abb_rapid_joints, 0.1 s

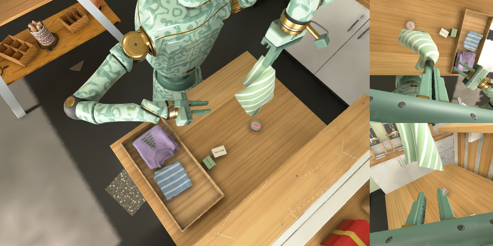R joints 77 75 -51 133 -71 39 -39, 469 -137 275, 32 90 -31, 94 -33 0, 22. L joints 158 14 -104 67 -80 119 16, 507 43 460, 7 -22 -97, 1 -98 22, 2. Torso joints 178. Base. Camera 712 -375 1011, -30 18 -94, 53 85 -1
T_ROB_R: MoveAbsJ [76.5,75.4,-51.3,132.8,-71.2,38.8,-38.5], vmax, fine, tool0;
T_ROB_R: g_MoveTo 22.0;
T_ROB_L: MoveAbsJ [157.7,14.4,-104.2,67.3,-80.1,118.7,16.0], vmax, fine, tool0;
T_ROB_L: g_MoveTo 2.4;
Set_torso [177.6];
Set_base [0.0,0.0,0.0];

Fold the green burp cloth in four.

T_ROB_R: MoveAbsJ [76.5,75.5,-51.3,132.8,-71.1,38.8,-38.6], vmax, fine, tool0;
T_ROB_L: MoveAbsJ [158.2,13.3,-105.1,66.1,-80.2,119.5,22.6], vmax, fine, tool0;
T_ROB_L: g_MoveTo 1.2;
Set_base [0.0,0.1,0.0];
